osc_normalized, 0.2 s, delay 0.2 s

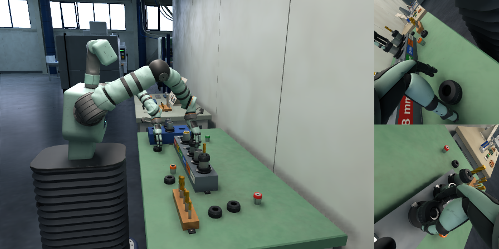R 529 -83 140, -5 25 -97, 16 -95 -26, 44, tips 13 10 105, 21 67 105, 5 67 105. L 370 208 46, 0 0 -100, -16 99 0, 81, tips 12 10 103, 20 -89 104, 6 -89 106. Camera 239 -1313 576, 19 95 -26, 98 -20 1

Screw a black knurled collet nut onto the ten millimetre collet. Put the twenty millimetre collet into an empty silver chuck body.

[-0.001, -0.003, 0.019, 0.000, 0.000, 0.000, -0.19, 0.006, -0.014, 0.001, 0.001, 0.022, 0.000, 0.000, 0.022, 0.003, 0.000, 0.000, 0.000, 0.000, 0.000, 0.000, -1.00, 0.000, 0.000, 0.000, 0.000, 0.000, 0.000, 0.000, 0.000, 0.000]
